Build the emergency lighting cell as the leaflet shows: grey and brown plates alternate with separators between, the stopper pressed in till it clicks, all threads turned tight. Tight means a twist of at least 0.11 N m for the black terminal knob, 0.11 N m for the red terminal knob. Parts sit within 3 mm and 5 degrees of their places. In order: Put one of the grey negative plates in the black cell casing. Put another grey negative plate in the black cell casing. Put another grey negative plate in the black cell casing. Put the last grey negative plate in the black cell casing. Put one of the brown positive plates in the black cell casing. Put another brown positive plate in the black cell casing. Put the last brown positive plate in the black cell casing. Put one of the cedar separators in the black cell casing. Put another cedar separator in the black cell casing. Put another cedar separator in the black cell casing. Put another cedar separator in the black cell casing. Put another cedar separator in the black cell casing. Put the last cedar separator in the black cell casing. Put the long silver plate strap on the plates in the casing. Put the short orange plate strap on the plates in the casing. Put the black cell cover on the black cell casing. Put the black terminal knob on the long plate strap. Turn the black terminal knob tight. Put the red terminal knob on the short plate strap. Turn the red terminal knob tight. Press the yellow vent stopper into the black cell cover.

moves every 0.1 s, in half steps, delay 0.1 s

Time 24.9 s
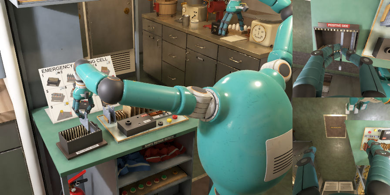C527 R610598635500600500417500445126t500425646i512574647m488574647e674577619 L429672549490599505580505560000t500509645i512493646m488493646e472611482

L500498500
hold
hold
L501504497498500501500
L500510496499498503500
L501516497499498503500
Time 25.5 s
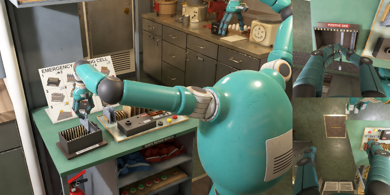C527 R610598635500600500417500445126t500425646i512574647m488574647e674577619 L429672549490599505580505560000t500509645i512493646m488493646e472611482

L502516499
L502514499
L503514497499500498500
L500520500494500496500e495498518
L496528506490500493500e491500535
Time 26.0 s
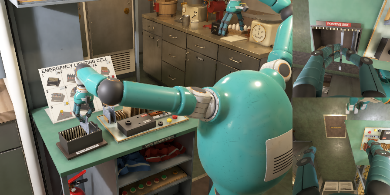C527 R610598635500600500417500444126t500425646i512574647m488574647e674577619 L429677548490599504580506560000t500509645i512493646m488492646e472612481

L493538510490500491500
L494544507490500493500
L497548503494502496500
L498542501
L500528500500500500500
